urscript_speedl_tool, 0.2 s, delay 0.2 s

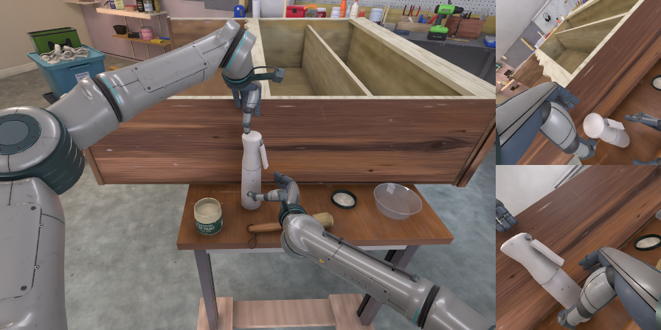R 48 498 560, -70 28 66, 69 1 72, 91, tips 15 -6 122, 21 100 120, 4 101 123, -13 101 119, -28 99 100. L 8 323 607, 0 100 0, -22 -1 -98, 74, tips 15 -3 122, 21 -92 122, 4 -92 123, -12 -93 119, -28 -92 103. Camera 615, 0 61 79, 100 0 0

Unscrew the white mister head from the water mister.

speedl(in_tool([0.001, 0.006, 0.102, 0.00, 0.00, 0.00]), a=5) # right
rq_move(5) # right
set_thumb([0.000, 0.000, 0.000]) # right
set_index([0.000, 0.000, 0.000]) # right
set_middle([0.000, 0.000, 0.000]) # right
set_ring([0.000, 0.000, 0.000]) # right
set_little([0.000, 0.000, 0.000]) # right
speedl(in_tool([0.007, 0.004, 0.065, 0.00, 0.00, 0.00]), a=5) # left
rq_move(53) # left
set_thumb([0.000, 0.000, 0.000]) # left
set_index([0.000, 0.000, 0.000]) # left
set_middle([0.000, 0.000, 0.000]) # left
set_ring([0.000, 0.000, 0.000]) # left
set_little([0.000, 0.000, 0.000]) # left
